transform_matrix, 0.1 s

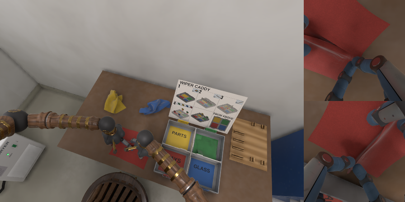R 448 -164 45, 0 0 -100, 97 -24 0, 0, tips 0 -11 175, 111 0 179, 1 8 173, -123 0 175. L 456 41 45, 0 1 -100, -97 24 0, 0, tips 0 6 178, 116 0 177, 0 -6 178, -116 0 177. Base. Camera 257 -259 1090, 45 15 -88, 31 -95 0
right matrix: 0.240 0.971 0.001 0.448 0.971 -0.240 0.003 -0.164 0.003 0.000 -1.000 0.045; gripper: 0.000; thumb: 0.000 -0.011 0.175; index: 0.111 0.000 0.179; middle: 0.001 0.008 0.173; ring: -0.123 0.000 0.175
left matrix: -0.240 -0.971 0.001 0.456 -0.971 0.240 0.008 0.041 -0.008 0.001 -1.000 0.045; gripper: 0.000; thumb: 0.000 0.006 0.178; index: 0.116 0.000 0.177; middle: 0.000 -0.006 0.178; ring: -0.116 0.000 0.177
base: 0.000 0.000 0.000

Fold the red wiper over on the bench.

right matrix: 0.241 0.971 -0.001 0.448 0.971 -0.241 0.002 -0.164 0.002 -0.001 -1.000 0.050; thumb: 0.000 -0.005 0.171; index: 0.114 0.000 0.178; middle: 0.000 0.001 0.168; ring: -0.128 0.000 0.171
left matrix: -0.240 -0.971 -0.001 0.456 -0.971 0.240 0.008 0.041 -0.008 0.003 -1.000 0.049; thumb: 0.000 -0.021 0.157; middle: 0.000 0.032 0.145; ring: -0.116 0.000 0.176
